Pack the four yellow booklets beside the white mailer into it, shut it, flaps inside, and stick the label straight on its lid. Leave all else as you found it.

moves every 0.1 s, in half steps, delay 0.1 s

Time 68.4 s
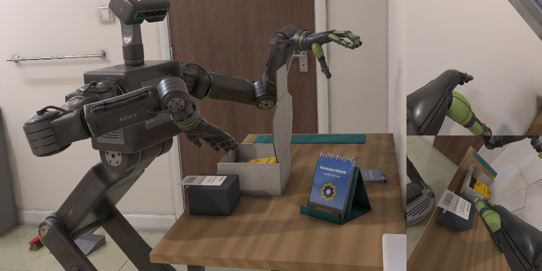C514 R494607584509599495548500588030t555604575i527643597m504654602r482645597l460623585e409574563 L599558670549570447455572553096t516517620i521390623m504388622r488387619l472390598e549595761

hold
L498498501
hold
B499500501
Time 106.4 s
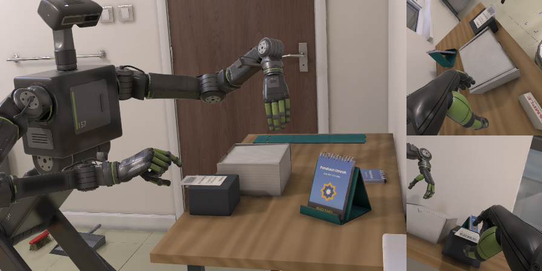C514 R472619615582554517556419483031t515515624i515578626m506544574r490540566l478539559e354606572 L549602686510598519511480597082t515502624i521405626m504405625r488404621l472404607e503583747

R503502498t500506500i500494500
R510508497
R517512497i500494500
R522514499t500504500i500493500
R525510499t500504500i500493500
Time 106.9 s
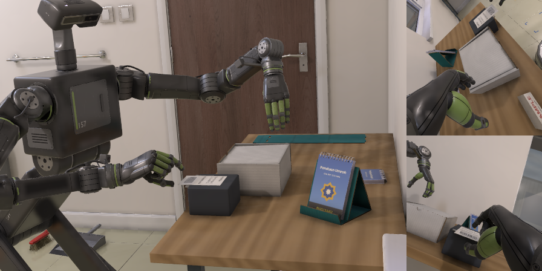C514 R475621614582554517556419483022t515520624i515572626m506544574r490540566l478539559e357609573 L549602686510598519511480597082t515502624i521405626m504405625r488404621l472404607e503583747

R523506500t500504500i500493499
R518504499t500504500i500493500
R511502498t500504500i500494500
R504500500t500505500i500495500
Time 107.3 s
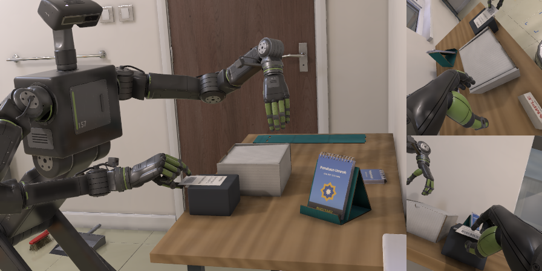C514 R480623614582554517556419483013t515525624i516563626m506544574r490540566l478539559e361611573 L549602686510598519511480597082t515502624i521405626m504405625r488404621l472404607e503583747

Rt500505500i501493500
Rt500505500i501494500 L498498501
Rt500505500i501494500
Rt500505500i501494499
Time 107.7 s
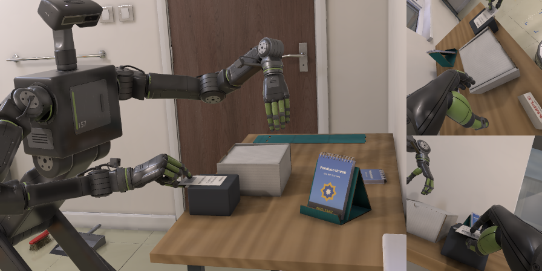C514 R480623614582554517556419483005t515530625i516557626m506544574r490540566l478539559e361611574 L549602686510598519511480597082t515502624i521405626m504405625r488404621l472404607e503583747

Rt499505500
Rt500505500
Rt500502499
R498498501t501505498i501493498m500500499r500500498l501500499
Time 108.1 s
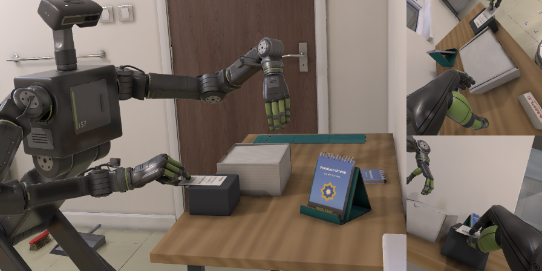C514 R480623614583554517556419483000t515535625i517553626m506544574r490540566l478539559e361611574 L549602686510598519511480597082t515502624i521405626m504405625r488404621l472404607e503583747

Rt501506498i501492497m500500497r500500497l501500497
Ri501491497
Rm500500497r500500497l501500497
Ri501493498m500500497r500500497
